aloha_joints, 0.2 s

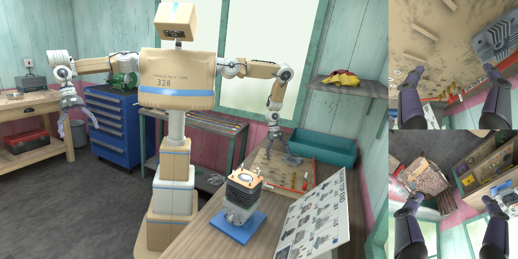R joints 61 70 -45 107 -83 2 15, 404 -371 1152, 30 33 -89, -35 91 22, 120, tips 0 -68 146, 0 68 147. L joints 25 95 -131 100 33 -19 5, 35 631 916, 26 25 -93, -25 95 18, 121, tips 0 69 146, 0 -69 147. Torso joints 688. Base. Camera 1266 108 1519, -93 0 -36, -2 100 6
[0.442, 1.652, -2.278, 1.750, 0.571, -0.326, 0.083, 0.96, 0.000, 0.069, 0.146, 0.000, -0.069, 0.147, 1.065, 1.222, -0.783, 1.864, -1.456, 0.043, 0.255, 0.95, 0.000, -0.068, 0.146, 0.000, 0.068, 0.147, 0.688, 0.000, 0.000, 0.000]

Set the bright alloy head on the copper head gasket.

[0.404, 1.613, -2.333, 1.607, 0.659, -0.258, 0.322, 0.97, 0.000, 0.070, 0.146, 0.000, -0.069, 0.147, 1.065, 1.221, -0.784, 1.864, -1.456, 0.043, 0.256, 0.95, 0.000, -0.068, 0.146, 0.000, 0.067, 0.147, 0.688, 0.000, 0.000, 0.000]
